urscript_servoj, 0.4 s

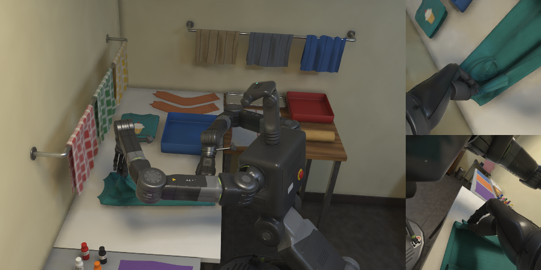R joints 88 18 -82 121 97 -47 -16, 247 128 64, -13 26 -96, -39 87 29, 0, tips 15 40 125, 22 51 126, 8 51 125, -13 47 122, -28 49 109. L joints 112 45 -90 81 96 -89 -28, 557 284 117, -12 47 -88, -43 77 47, 0, tips 15 -44 124, 21 -53 127, 3 -47 125, -12 -47 122, -28 -49 110. Torso joints 184. Base. Camera -408 1339 1246, 42 -72 -55, -85 -52 4
servoj([1.5320, 0.3134, -1.4295, 2.1178, 1.6950, -0.8244, -0.2859]) # right
rq_move(255) # right
set_thumb([0.015, 0.040, 0.125]) # right
set_index([0.022, 0.051, 0.126]) # right
set_middle([0.008, 0.051, 0.125]) # right
set_ring([-0.013, 0.047, 0.122]) # right
set_little([-0.028, 0.049, 0.109]) # right
servoj([1.9473, 0.7859, -1.5735, 1.4197, 1.6682, -1.5531, -0.4869]) # left
rq_move(255) # left
set_thumb([0.015, -0.044, 0.124]) # left
set_index([0.021, -0.053, 0.127]) # left
set_middle([0.003, -0.047, 0.125]) # left
set_ring([-0.012, -0.047, 0.122]) # left
set_little([-0.028, -0.049, 0.110]) # left
set_torso([0.184])
set_base([0.000, 0.000, 0.0000])

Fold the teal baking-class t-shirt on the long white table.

servoj([1.4531, 0.3760, -1.4260, 2.1187, 1.7249, -0.7957, -0.4020]) # right
set_thumb([0.021, 0.084, 0.099]) # right
set_index([0.018, 0.026, 0.113]) # right
set_middle([0.005, 0.039, 0.118]) # right
set_ring([-0.012, 0.047, 0.122]) # right
servoj([1.8995, 0.5877, -1.6375, 1.2675, 1.6176, -1.5642, -0.4324]) # left
set_thumb([0.021, -0.084, 0.099]) # left
set_index([0.019, -0.026, 0.113]) # left
set_middle([0.006, -0.035, 0.118]) # left
set_ring([-0.012, -0.048, 0.122]) # left
set_little([-0.028, -0.050, 0.110]) # left
set_torso([0.182])
set_base([0.000, 0.000, -0.0001])
